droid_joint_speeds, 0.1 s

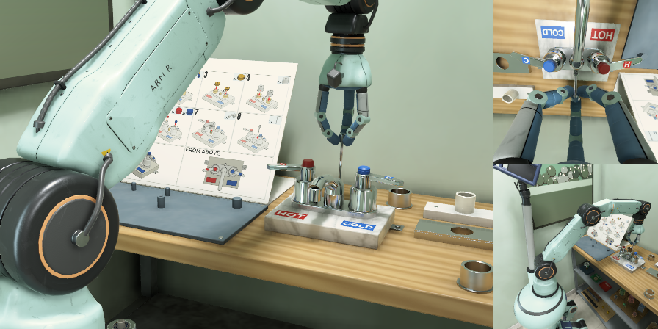R joints 5 32 56 1 81 -76, 587 -54 148, -1 0 -100, 32 95 -1, 8, tips 0 -12 146, 10 6 146, -10 6 146. Torso joints 190. Base. Camera -411 -476 387, 82 51 -26, 53 -85 1

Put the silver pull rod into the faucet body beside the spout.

[0.00, 0.02, -0.04, 0.01, 0.04, 0.00, 1.00, 0.000, 0.000, 0.000, 0.000, 0.000, 0.000, 0.000, 0.000, 0.000, 0.000, 0.000, 0.000, 0.00]
